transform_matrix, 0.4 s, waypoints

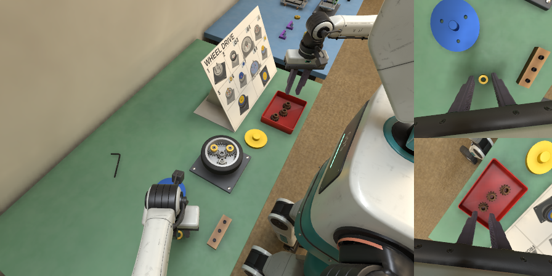R 329 -376 94, 0 0 -100, 84 54 0, 28. L 387 273 23, 0 0 -100, -84 -54 0, 42. Base. Camera 229 361 730, 32 -47 -82, -83 -56 0
right matrix: -0.537 0.844 -0.002 0.329 0.844 0.537 -0.002 -0.376 -0.001 -0.002 -1.000 0.094; gripper: 0.028
left matrix: 0.540 -0.841 -0.005 0.387 -0.841 -0.540 0.001 0.273 -0.004 0.003 -1.000 0.023; gripper: 0.042
base: 0.000 0.000 0.000

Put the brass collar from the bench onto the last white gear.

right matrix: -0.536 0.844 -0.001 0.329 0.844 0.536 -0.001 -0.376 0.000 -0.002 -1.000 0.093
left matrix: 0.542 -0.841 -0.001 0.387 -0.841 -0.542 -0.001 0.273 0.000 0.001 -1.000 0.013; gripper: 0.002
